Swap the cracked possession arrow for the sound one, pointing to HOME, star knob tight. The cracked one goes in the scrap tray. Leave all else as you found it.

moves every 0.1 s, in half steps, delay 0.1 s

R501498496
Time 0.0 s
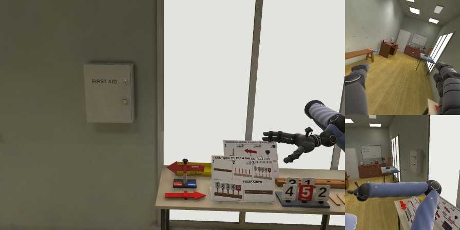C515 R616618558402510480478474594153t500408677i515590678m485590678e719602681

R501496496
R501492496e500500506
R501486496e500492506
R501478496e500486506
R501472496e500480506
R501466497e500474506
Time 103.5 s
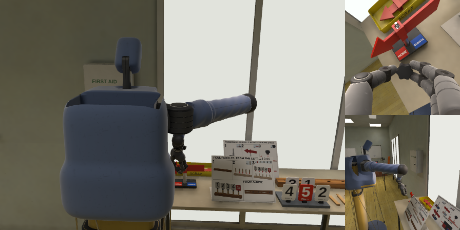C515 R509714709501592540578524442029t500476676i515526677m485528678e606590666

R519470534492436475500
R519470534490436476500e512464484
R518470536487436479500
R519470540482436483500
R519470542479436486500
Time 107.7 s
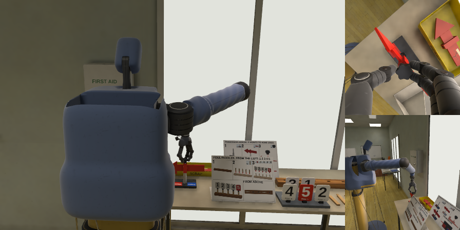C515 R522709734500600500569500573029t500475676i515525677m485527677e597573674

hold
R497498499502522499500t500516494i500488496m500486496
R496498501502560499500t500515495i500489497m500487497
R496498501500586500500t500514495i500490497m500488496
R496498499500594500500i500491497e504524499
R497498499500596500500t500513496m500488497
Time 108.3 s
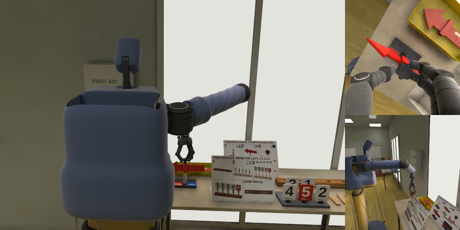C515 R522709735500600500595500532029t500475676i515526677m485528677e598577674

R497498499500596500500
R497498499500596500500t500512496e502522499
R497498497500596500500
R497498497500596500500
R497498497500596500500
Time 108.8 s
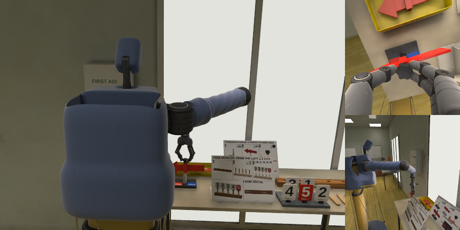C515 R522709736500600500582500443029t500475676i515526677m485528678e600583673

R496498495500596500500e505520496
R496498495500596500500
R496498495500594500500
R496498495500594500500
R496498495500596500500
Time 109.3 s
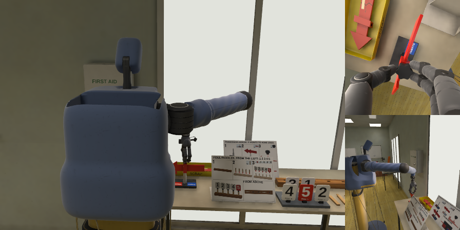C515 R523709736500600500505500400029t500474676i515525677m485527678e602589671

R494498495500596500500e505514494
R494498495500596500500i500492498m500490497
R494498495500596500500
R494498495501596502500
R495498497501594502500e505520494
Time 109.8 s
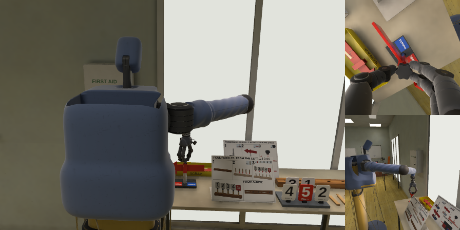C515 R524710735500600500423500436029t500474677i515525677m485526677e603593669

R495498497498592501500
R493498498500592500500
R493498498500592500500e505514494
R495498497501592502500
R493498498501592502500
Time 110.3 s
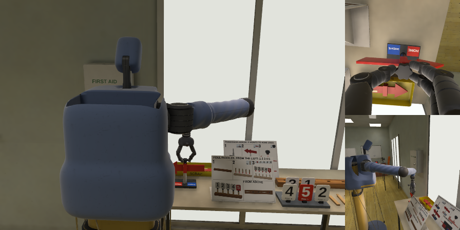C515 R524710734500600500401500511029t500474677i515525677m485526677e604596669

R493498498500592500500e501512497
R493498498500592500500
R493498498500590500500
R495498497500590500500
R493496498500592500500e501512497
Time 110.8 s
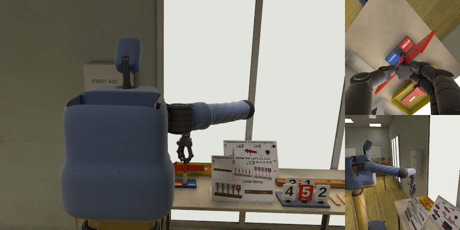C515 R523710734500600500453500588029t500474677i515525677m485526677e604601668

R494498500503592501500
R496498499502590499500
R495496497500572500500
R497498499500538500500
R497498499
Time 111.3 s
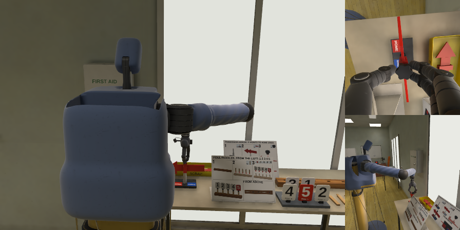C515 R522710734500600500528500596029t500474676i515525677m485527677e604604668

Rt500512496i500494498m500491497
Rt500511497
Rt500506499i500497499m500495499e500496500
Rt500501500i500499500m500499500e499488503
R497498499500498500500t500499500i500501500m500501500e501482502
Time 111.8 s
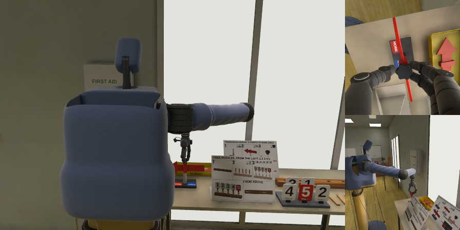C515 R522710734500600500530500596030t500474677i515525677m485527678e604603668

Rt500497500i500503500m500503500e501482502
R499498496500482500500t500497500i500504500m500504500
R499496498500446500500t500492499i500508500m500507500e502488499
R501496497500418500500m500506500
R501496497500408500500m500503500e502486499
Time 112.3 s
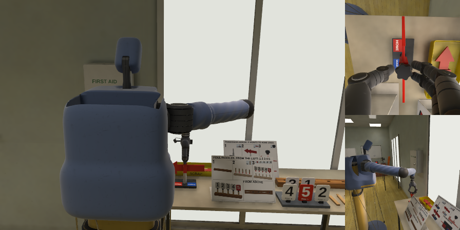C515 R523710734500600500492500600045t500466676i515532677m485534678e604598669

R499496498500408500500t500498500
R500496500500408500500
R500498500500410500500e499484503
R500498500500408500500
R498496501500408500500
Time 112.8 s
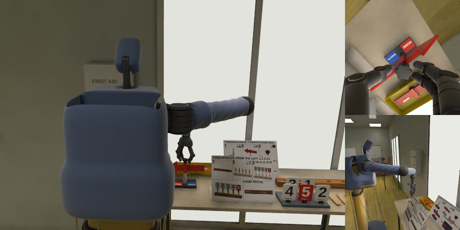C515 R523710734499600500417499556048t500464676i515534677m485535678e604593669

R499496498500408500500
R498496501502408499500e495486506
R498496501502408499500
R496496501500408500500
R496498501500408500500e496486508
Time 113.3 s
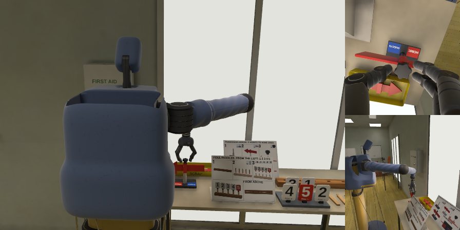C515 R523710735499600499404499471048t500464676i515534677m485535678e603590670

R496496501500408500500
R496496499500408500500
R496496499500408500500e495486506
R496498499502406499500
R496496499502406499500e492480507
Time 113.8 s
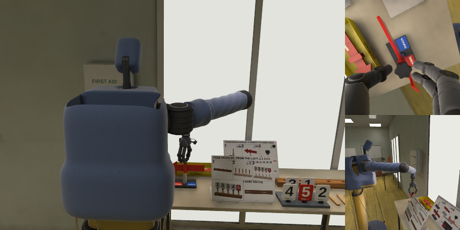C515 R523710736500600499464499407048t500464676i515534677m485535678e601585672

R495498497500404500500
R495496497500404500500
R495496497500404500500e492480507
R497496497500404500500
R495496497502408499500
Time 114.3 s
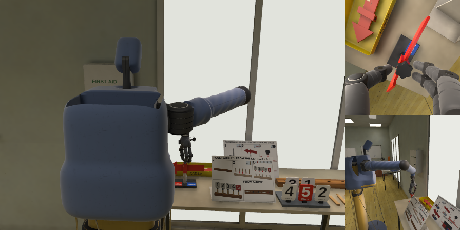C515 R522710735500600499553499415048t500464676i515534677m485535678e598578674

R494498495502412499500e500502500
R496498495500412500500
R499498496500410500500
R499496496500406500500
R496496495500404500500e491476505
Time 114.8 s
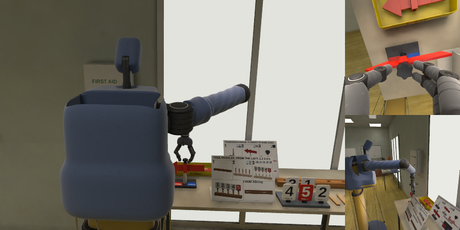C515 R522710735500600500597500478048t500464676i515534677m485535678e598577674

R496496495500404500500
R499496496500404500500
R499496496500404500500
R501496496500430500500
R497496499500470500500
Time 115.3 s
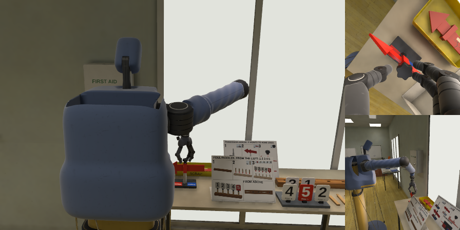C515 R522710734500600500575500566048t500464676i515534677m485535678e596570675

hold
R497498497
hold
Rt500509500i500492500m500491500
Rt500511500i500489500m500489500
R497496499502502499500t500511500i500489500m500489500
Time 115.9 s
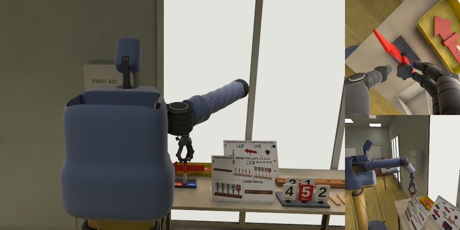C515 R522710734500600500573500568038t500471676i515530678m485531678e596570675

Rt500499500i500501500m500499500
Rt500500499i500500499m500498499
R496498495500502500500t500505497i500496498m500494497
R497498497500526500500t500511496i500491497m500490496
R496498499500564500500m500490497e501516502
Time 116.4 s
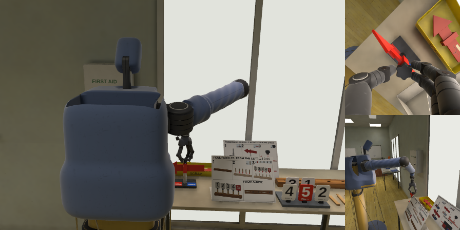C515 R522710734500600501579499561031t500476675i515529677m485530678e596570675

R496496499500588500500t500509498i500490498m500488498
R496496499500596500500
R496496499500598500500m500488497
R496496499500598500500e504522499
R497498499500598500500
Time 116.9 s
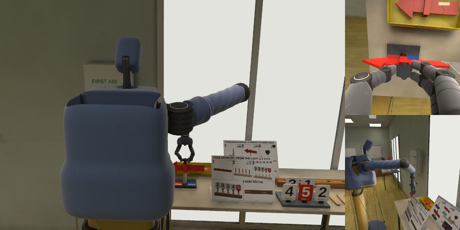C515 R522710735501600500597499477030t500476675i515528678m485529678e598576675

R497498499500598500500m500489497
R497496497500598500500
R497498497500598500500e507522496
R497498497500598500500
R495498497500600500500
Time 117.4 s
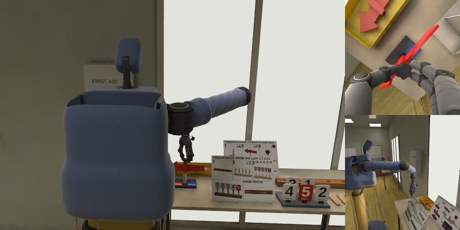C515 R523710736500600500539499408030t500475676i515527678m485528678e600582673

R497498497500598500500
R497498497500598500500
R497498497500596500500e505516496
R497498497500598500500
R495498497500596500500
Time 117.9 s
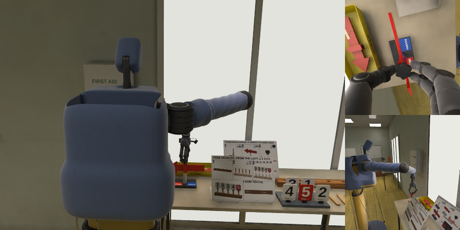C515 R523710735500600500450500414030t500475676i515527678m485528678e602587671

R497498497500594500500
R497498497500594500500t500511496i500493498m500492498
R497498497500594500500
R497498497501594502500e506510494
R497498497501594502500
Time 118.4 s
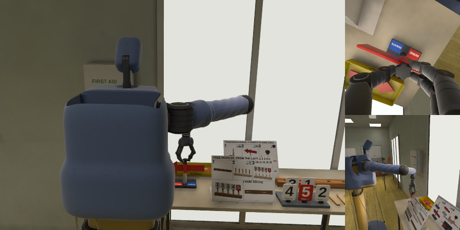C515 R524710735500600500401500486030t500475676i515526678m485527678e603592670

R495496497500594500500
R495498497500594500500
R494498495500594500500e506516492
R494498495500592500500
R494498495500594500500
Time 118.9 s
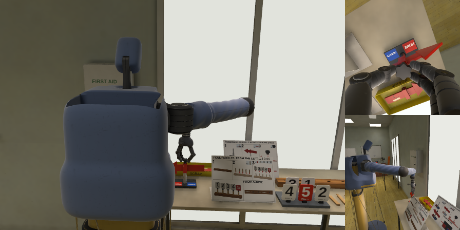C515 R523710734500600500427500568030t500475675i515526678m485527678e604596669

R494496495500594500500e505518494
R494498495500592500500
R495498497500594500500e501514497
R495498497500594500500
R495498497500584500500
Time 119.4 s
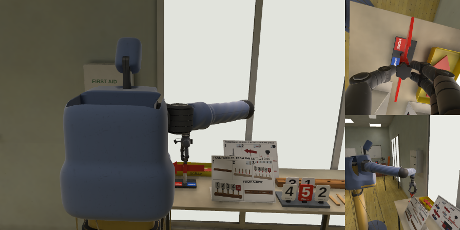C515 R523710734500600500508500600030t500475675i515527678m485528678e604600668

R495498497500548500500
R495498497500516500500
hold
hold
Rt500507497i500494498m500494498e502490499
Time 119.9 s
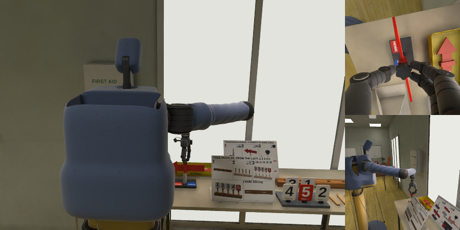C515 R523710734500600500530500596030t500475675i515527678m485528678e604601668

R497498497500498500500t500502500i500498500m500498500e501480502
Rt500499500i500501500m500501500e501480502
R497498497500492500500t500498500i500502500m500502500
R497498497500458500500t500496500i500503500m500503500e502486499
R499496498500422500500t500494500i500504500m500504500
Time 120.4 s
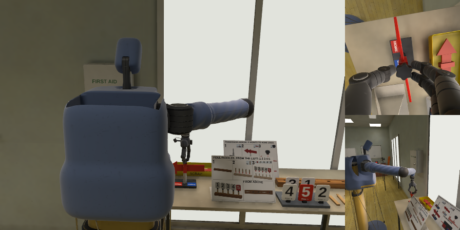C515 R522710734500600500522500597034t500474675i515529678m485531678e604597669

R502494499500408500500t500493501i500505500m500505500
R502496499500408500500t500494501m500503500e503486497
R500496500500408500500t500496501
R499498498500408500500t500497500
R499500498500408500500t500498500e500488500
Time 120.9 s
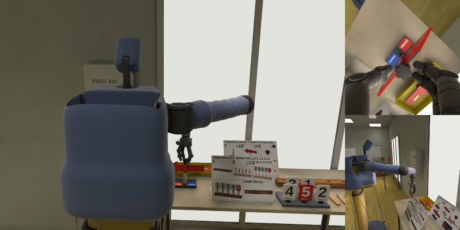C515 R523710734499600500433500574047t500465676i515534678m485535678e604592669

R501496502500408500500
R500494500500408500500
R497496499500408500500e495482506
R498498501502408499500
R497496503502408499500
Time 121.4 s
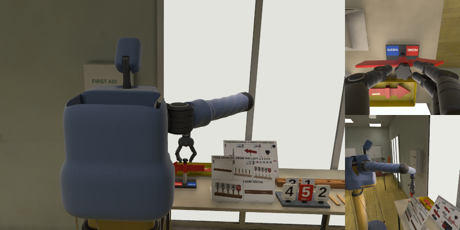C515 R523710735499600500400499493048t500464676i515534678m485535678e602587671

R496498499499410498500
R496496501500408500500e492482507
R496496501500408500500
R497494499500408500500
R496494499500406500500e492480509
